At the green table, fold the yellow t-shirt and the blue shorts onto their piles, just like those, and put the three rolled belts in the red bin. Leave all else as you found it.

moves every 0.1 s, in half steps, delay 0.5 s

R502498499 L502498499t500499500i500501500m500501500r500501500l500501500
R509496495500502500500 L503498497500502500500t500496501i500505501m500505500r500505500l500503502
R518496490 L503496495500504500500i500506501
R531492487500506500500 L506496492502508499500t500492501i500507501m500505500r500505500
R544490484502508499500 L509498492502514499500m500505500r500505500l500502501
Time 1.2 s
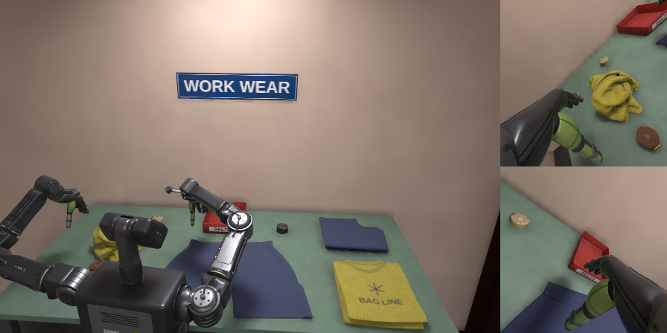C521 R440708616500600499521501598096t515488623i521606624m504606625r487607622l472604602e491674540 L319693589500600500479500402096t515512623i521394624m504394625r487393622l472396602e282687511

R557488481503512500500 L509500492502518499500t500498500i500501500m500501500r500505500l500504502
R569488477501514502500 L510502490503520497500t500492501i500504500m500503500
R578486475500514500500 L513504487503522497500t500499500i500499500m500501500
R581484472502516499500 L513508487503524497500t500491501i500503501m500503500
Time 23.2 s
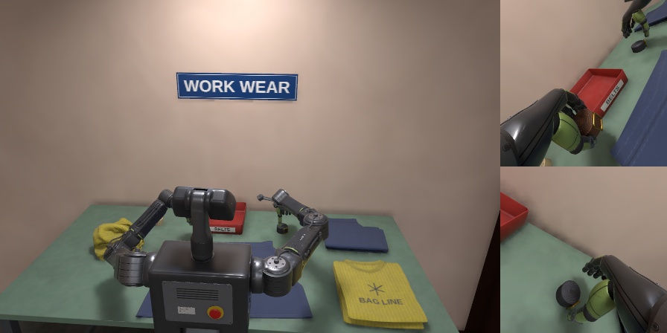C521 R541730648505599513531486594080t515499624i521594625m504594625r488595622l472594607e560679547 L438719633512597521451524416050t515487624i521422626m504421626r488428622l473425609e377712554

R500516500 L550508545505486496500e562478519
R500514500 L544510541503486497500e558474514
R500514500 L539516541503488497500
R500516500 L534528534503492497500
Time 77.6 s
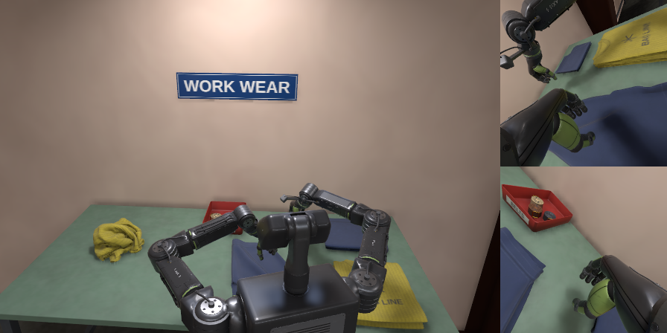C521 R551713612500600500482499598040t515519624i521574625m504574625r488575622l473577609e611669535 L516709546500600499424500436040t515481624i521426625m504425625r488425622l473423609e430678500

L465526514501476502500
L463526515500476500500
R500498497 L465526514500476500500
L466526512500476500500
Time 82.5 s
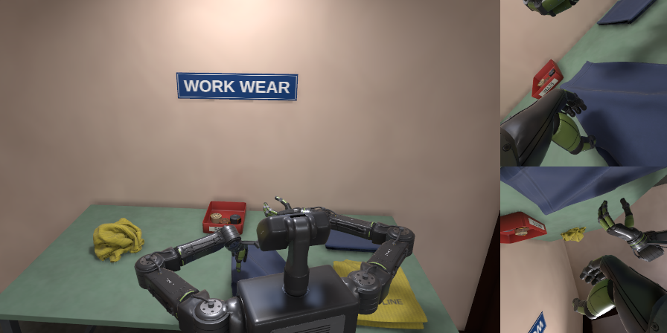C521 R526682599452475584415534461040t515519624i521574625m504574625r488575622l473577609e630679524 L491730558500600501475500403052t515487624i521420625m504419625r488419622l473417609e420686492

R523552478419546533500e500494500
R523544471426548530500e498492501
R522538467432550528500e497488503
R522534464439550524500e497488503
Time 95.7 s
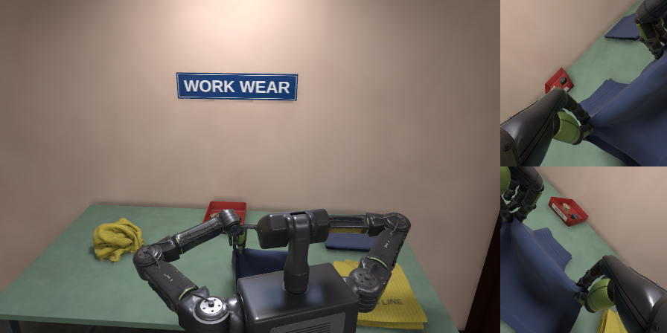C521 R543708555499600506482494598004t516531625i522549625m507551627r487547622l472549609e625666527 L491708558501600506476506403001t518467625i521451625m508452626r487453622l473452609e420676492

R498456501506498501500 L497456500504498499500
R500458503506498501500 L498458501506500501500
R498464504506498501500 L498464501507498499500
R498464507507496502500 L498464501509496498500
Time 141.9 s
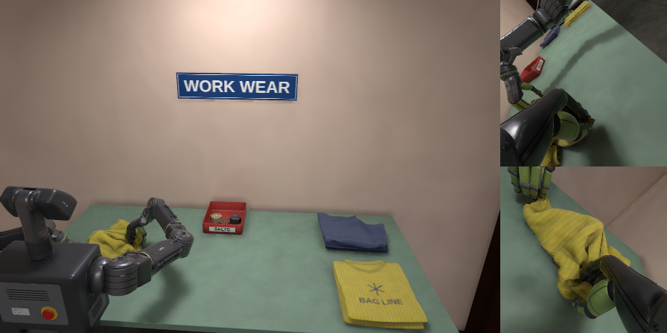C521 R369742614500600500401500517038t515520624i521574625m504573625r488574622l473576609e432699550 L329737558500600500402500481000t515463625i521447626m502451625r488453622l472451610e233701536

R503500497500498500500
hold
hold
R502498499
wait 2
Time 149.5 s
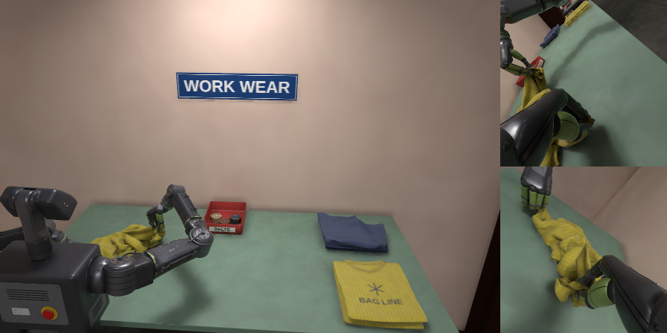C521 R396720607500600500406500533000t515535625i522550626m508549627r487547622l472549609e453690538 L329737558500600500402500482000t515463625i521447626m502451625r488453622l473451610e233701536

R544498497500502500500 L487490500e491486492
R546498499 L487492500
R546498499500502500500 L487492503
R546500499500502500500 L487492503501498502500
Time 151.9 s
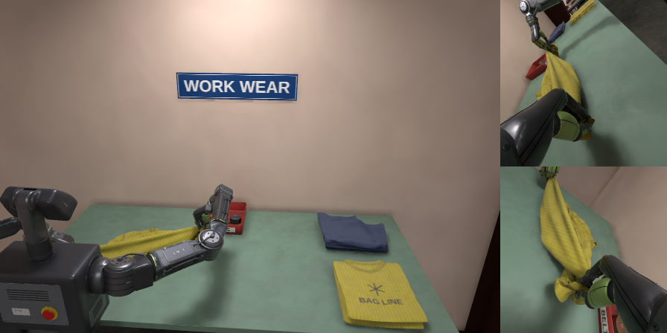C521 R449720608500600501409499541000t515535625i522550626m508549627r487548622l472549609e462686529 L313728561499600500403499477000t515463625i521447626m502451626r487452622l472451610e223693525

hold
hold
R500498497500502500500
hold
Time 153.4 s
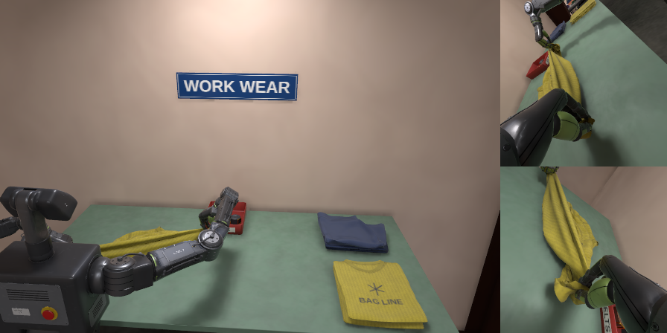C521 R452725608500600500409500542000t515535625i522550626m508549627r487549622l472549609e462689529 L312729562500600500403500477000t515463625i521447626m502451626r487451622l473451610e222693524

R499502498
hold
hold
hold
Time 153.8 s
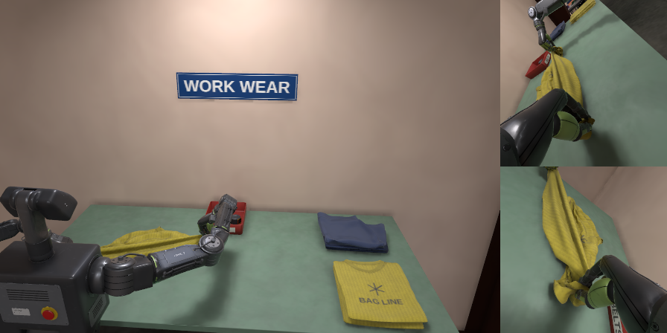C521 R451733607500600500409500542000t515535625i522550626m508549627r487549622l472549609e463692527 L312732562500600500403500477000t515463625i521447626m502451626r487451622l473451610e222694523

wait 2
Rt504535484m497489494
Rt502524490i498492496m496497496r499506501l498506501
Rt500501497i499511500m496511499r500515501l498516502
Rt500484500i500521501m497521500r500524500l499523501
Rt501479500i500523499m499522500r501520499l502522499
Rm500513499r502512498
Rt500492500m500508499r501507499l502507499
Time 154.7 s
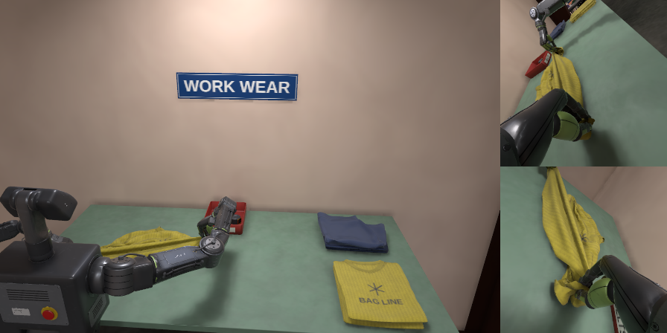C521 R450734607500600500409500542000t515536625i522550626m508550627r487550622l472550609e463693527 L312733562500600500403500477000t515463625i521447626m502451626r487451622l473451610e222694523

Rt500499500i500502500r500503499
Rr499501500
hold
hold
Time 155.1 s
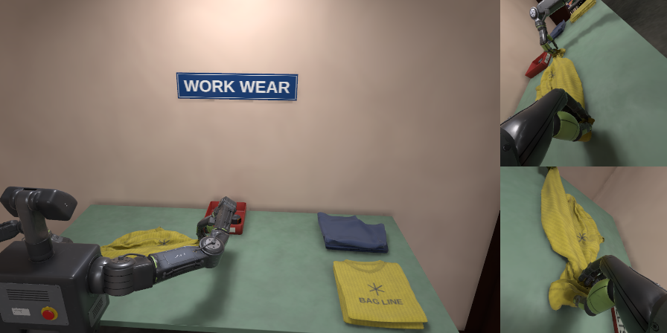C521 R451734607500600500409500542038t515519624i521573625m504572626r488573622l472575610e463693527 L312733562500600500403500477000t515463625i521447626m502451626r487452622l473451610e222694523

hold
hold
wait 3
R500488497
R500476497500502500500
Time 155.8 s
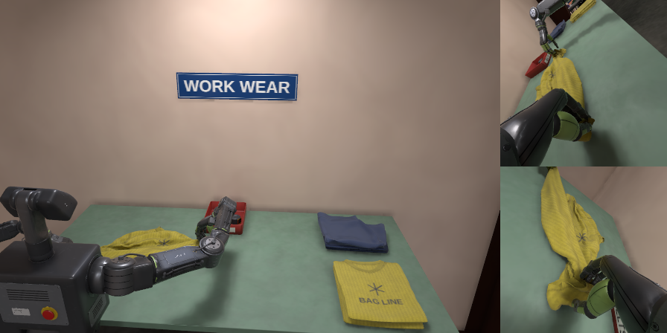C521 R451734607500600500409500543042t515518624i521576625m504575625r487576621l473578610e463693527 L312733562500600500403500476000t515463625i521447626m502451626r487452622l473451610e222694523

R502460499500504500500
R503450497500506500500e504476502
R503444497500506500500e504472499
R500444497500508500500
R497456497500510500500
R492472499500510500500
R481484502498512501500
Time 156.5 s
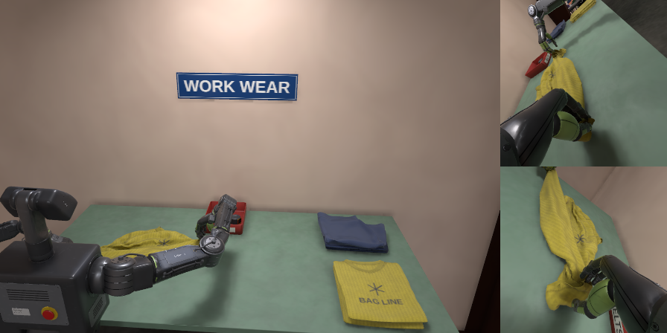C521 R451729607500600500410500544042t515518624i521576625m504575625r487576621l473578610e464690527 L312733562500600500403500476000t515463625i521447626m502451626r487452622l473451610e222694523

R471488506500514500500
R458490509500514500500
R445492512500512500500
R435492515500512500500
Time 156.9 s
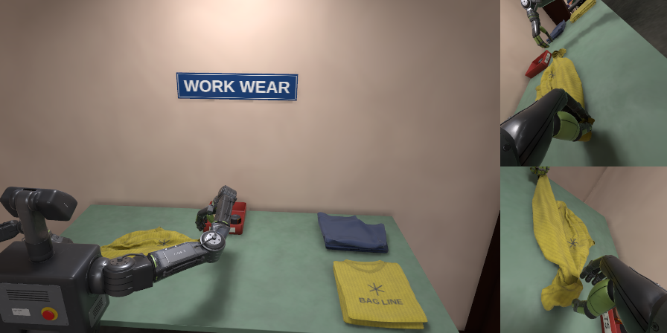C521 R451719607500600500413500550042t515518624i521576625m504575625r487576621l473578610e465686526 L312733562500600500403500476000t515463625i521447626m502451626r487452622l473451610e222694523

R429492517500512500500
R420492519501514502500e487494519
R413492520501514502500
R408492521500512500500
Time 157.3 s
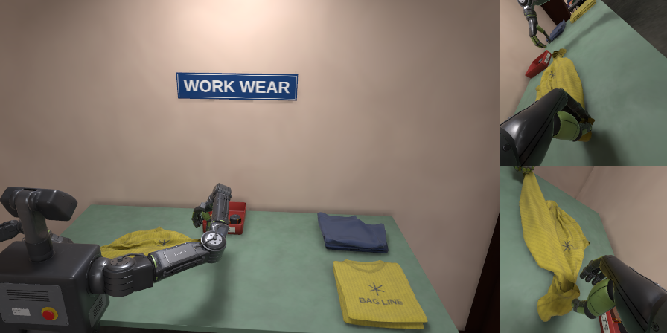C521 R444717609500600500419500558042t515518624i521576625m504575625r487576621l473578610e465686526 L312733562500600500403500476000t515463625i521447626m502451626r487452622l473451610e222694523

R407494522500512500500
R408494524503514500500
R408496524503514500500
R410496523500512500500
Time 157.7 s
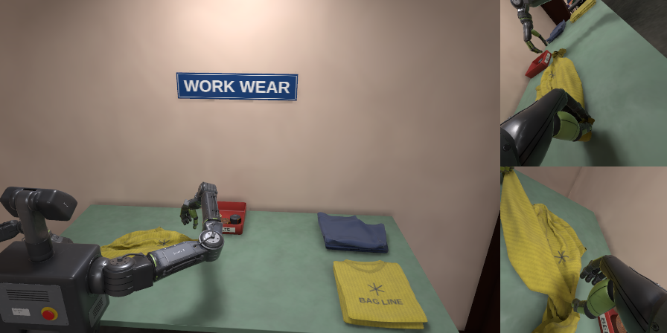C521 R428716613500600499425500566042t515518624i521576625m504575625r487576621l473578610e462686530 L312733562500600500403500476000t515463625i521447626m502451626r487452622l473451610e222694523

R413496523500512500500
R417496522501514502500e456490534
R424496521501514502500e454488533
R432500518500512500500e451492532
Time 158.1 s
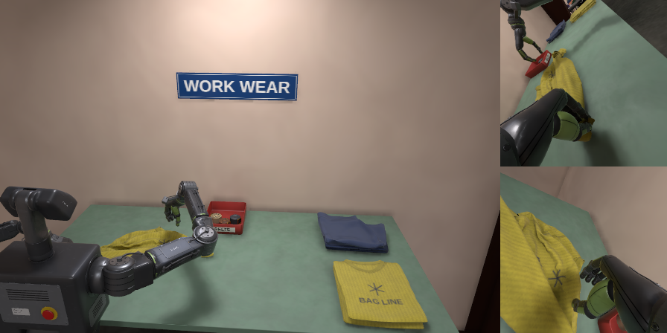C521 R408715619500600500432500573042t515518624i521576625m504575625r487576621l473578610e454686538 L312733562500600500403500477000t515463625i521447626m502451626r487452622l473451610e222694523

R436504517500510500500e452494529
R440514518500510500500
R441522520503512500500
R441534520503512500500
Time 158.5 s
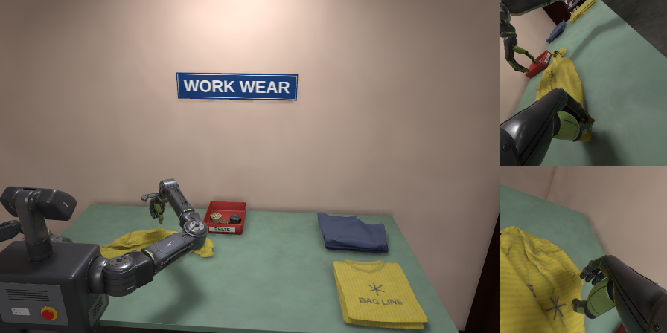C521 R392715624500600500438500579042t515518624i521576625m504575625r487576621l473578610e447684544 L312733562500600500403500476000t515463625i521447626m502451626r487452622l473451610e222694523

R444540520500510500500
R448540519500508500500
R454536517501508502500
R463532512501508502500
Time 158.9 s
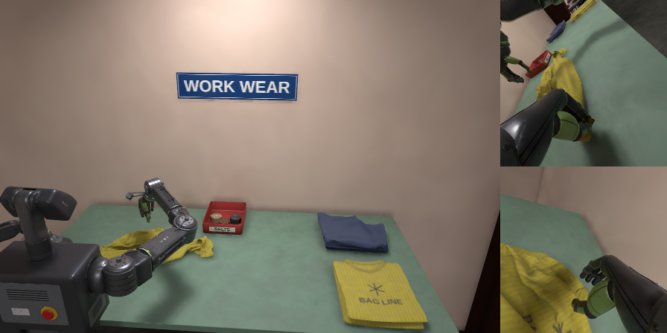C521 R376717629500600499446501584042t515518624i521576625m504575625r487576621l473578610e434683551 L312733562500600500403500477000t515463625i521447626m502451626r487452622l473451610e222694523

R472526510500506500500
R479518509502504499500
R485514504503504500500
R493506501
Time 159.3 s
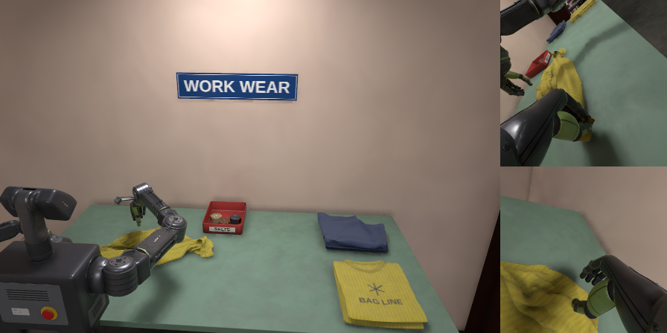C521 R364726634500600499452501588042t515518624i521576625m504575625r487576621l473578610e423687555 L312733562500600500403500477000t515463625i521447626m502451626r487452622l473451610e222694523

hold
hold
hold
hold
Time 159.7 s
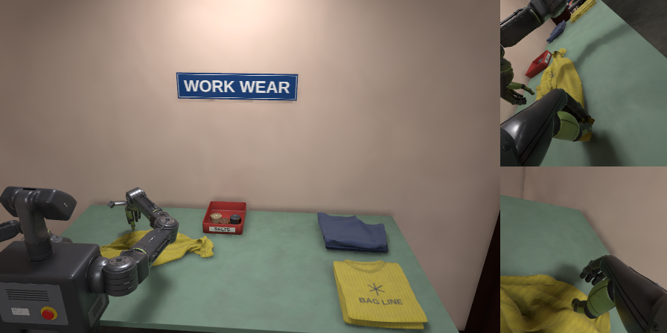C521 R357732636500600500456500590042t515518624i521576625m504575625r487576621l473578610e417689556 L312733562500600500403500476000t515463625i521447626m502451626r487452622l473451610e222694523

hold
R503498497
hold
R503498497
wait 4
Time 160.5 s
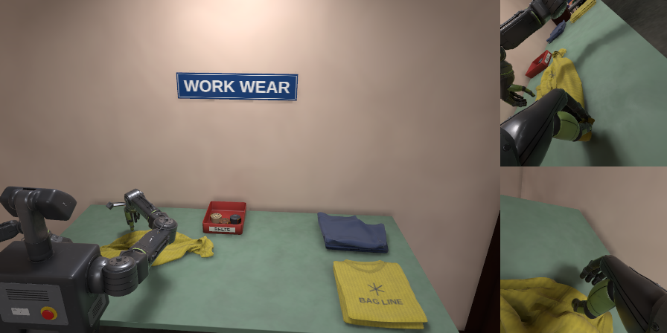C521 R357732636500600500457500590042t515518624i521576625m504575625r487576621l473578610e417689556 L312733562500600500403500477000t515463625i521447626m502451626r487452622l473451610e222694523

R503506497
R505518496
R505526496
R506528498e500508500
R506528498
R506528498
R505528496
R506520498
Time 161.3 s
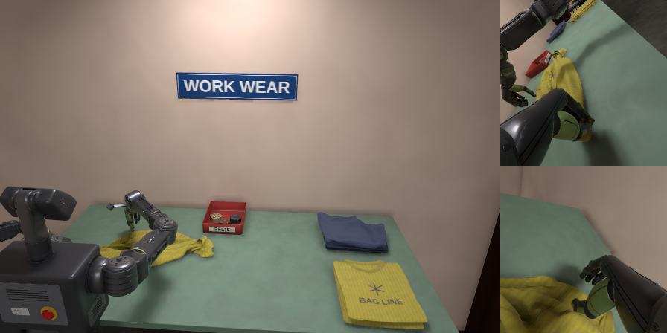C521 R357735636500600500457500590042t515518624i521576625m504575625r487576621l473578610e417691556 L312733562500600500403500476000t515463625i521447626m502451626r487452622l473451610e222694523

R503510497
hold
hold
hold
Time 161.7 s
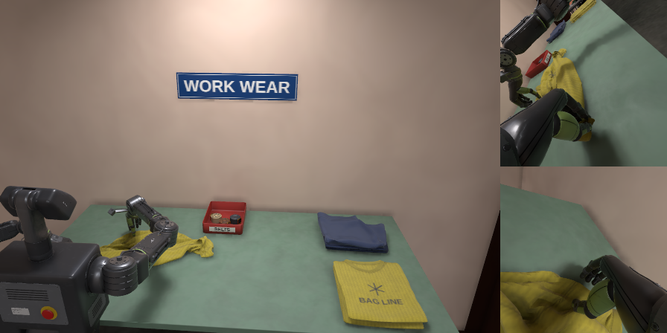C521 R358742636500600500457500590042t515518624i521576625m504575625r487576621l473578610e418694555 L312733562500600500403500477000t515463625i521447626m502451626r487452622l473451610e222694523

hold
R502498499
R502502499
R503504497
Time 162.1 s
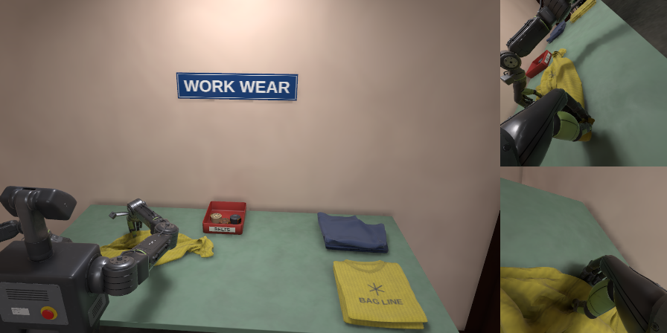C521 R358744636500600500457500590042t515518624i521576625m504575625r487576621l473578610e418694555 L312733562500600500403500476000t515463625i521447626m502451626r487452622l473451610e222694523

R503504497
R502502499
R500504497
R500504497
R503506497
hold
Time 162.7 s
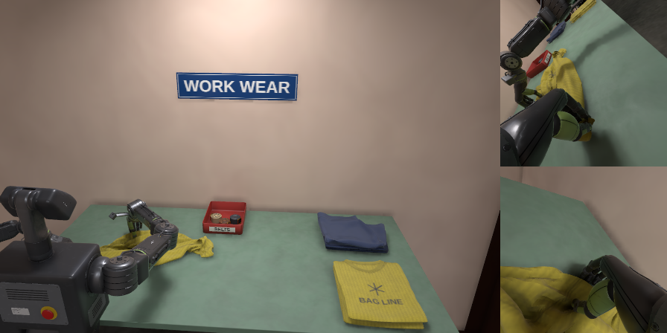C521 R359745636500600500457500590042t515518624i521576625m504575625r487576621l473578610e418695555 L312733562500600500403500476000t515463625i521447626m502451626r487452622l473451610e222694523

hold
Rt500505500i500495500m500495500r500495500l500497500
hold
R502504499r500495500
